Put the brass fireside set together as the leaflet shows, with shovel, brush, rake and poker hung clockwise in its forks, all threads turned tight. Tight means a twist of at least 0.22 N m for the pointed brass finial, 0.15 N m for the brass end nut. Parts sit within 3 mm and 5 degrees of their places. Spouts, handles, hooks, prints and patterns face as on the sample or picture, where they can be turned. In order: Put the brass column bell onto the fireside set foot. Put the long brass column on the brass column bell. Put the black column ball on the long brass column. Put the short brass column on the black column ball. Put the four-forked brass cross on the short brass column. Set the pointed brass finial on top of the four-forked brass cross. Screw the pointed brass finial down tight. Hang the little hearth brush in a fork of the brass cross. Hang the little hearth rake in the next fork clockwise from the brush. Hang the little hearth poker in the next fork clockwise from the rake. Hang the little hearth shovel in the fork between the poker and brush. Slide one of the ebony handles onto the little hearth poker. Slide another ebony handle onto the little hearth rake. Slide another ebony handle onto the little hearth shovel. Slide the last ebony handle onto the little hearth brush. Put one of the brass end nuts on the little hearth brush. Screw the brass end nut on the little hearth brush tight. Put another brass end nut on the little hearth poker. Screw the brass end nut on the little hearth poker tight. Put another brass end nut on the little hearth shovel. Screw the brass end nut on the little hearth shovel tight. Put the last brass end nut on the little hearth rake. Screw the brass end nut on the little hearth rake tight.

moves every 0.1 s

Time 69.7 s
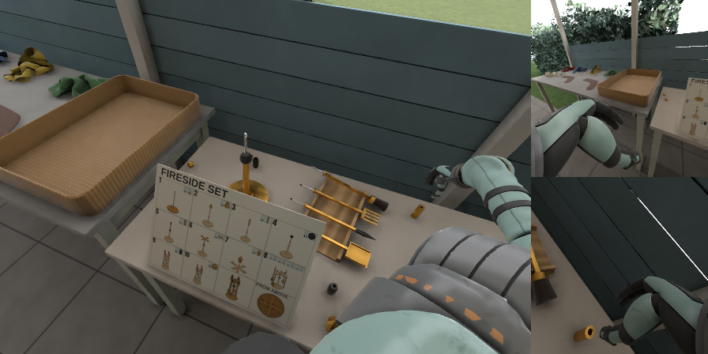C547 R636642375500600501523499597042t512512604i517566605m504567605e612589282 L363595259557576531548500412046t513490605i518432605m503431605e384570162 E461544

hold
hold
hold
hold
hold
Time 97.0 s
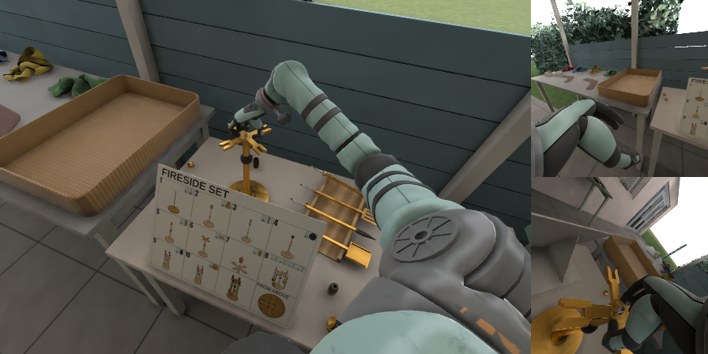C547 R493610388500600505400499510018t513518591i514559592m505538553e562589334 L363596259557576531548500412046t513490605i518432605m503431605e385570161 E461544

Rt500499500i500501500
R501500499500500499500
Rt499498500i500502500
Rt499497500i500502500
Rt499494499i499506499m500500501
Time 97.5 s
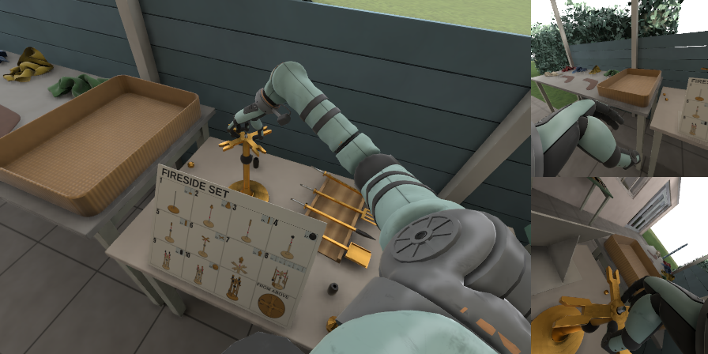C547 R493611389501600505400500510022t513516591i514562592m505538553e561589334 L363596259557576531548500412046t513490605i518432605m503431605e385570162 E461544

Rt500496499m500499504
Rm500498506
Ri500501500m500499506
Rm500500505
hold
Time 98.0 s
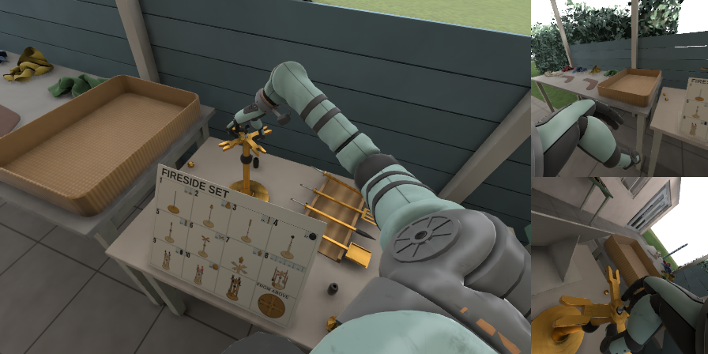C547 R493611389501600505400500510027t513512590i513567591m505536559e561589334 L363596259557576531548500412046t513490605i518432605m503431605e385570162 E461544

Rm500500502
hold
Rm500500501
R500499500
R500489499
R501479498
